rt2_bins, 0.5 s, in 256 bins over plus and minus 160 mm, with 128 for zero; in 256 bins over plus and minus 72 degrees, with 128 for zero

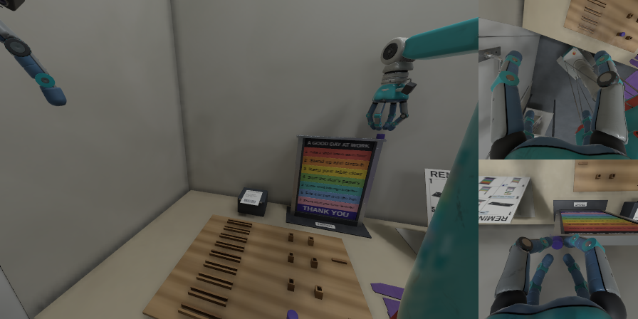R 191 -791 393, -1 2 -100, 95 -31 -1, 28, tips 0 -21 123, 20 0 123, 0 20 123, -20 0 122. L 418 6 465, 0 0 -100, 0 -100 0, 126, tips 0 73 123, 73 0 123, 0 -73 123, -73 0 123. Base. Head -46 17. Camera 141 -67 453, 66 -68 -30, -72 -70 0

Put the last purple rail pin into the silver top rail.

0 133 211 112 128 128 128 165 128 126 128 130 128 128 128 129 128 126 128 128 128 128 128 128 128 128 0 128 128 128 128 128 128 128 128 128 128 128 128 128 128 128 128 128
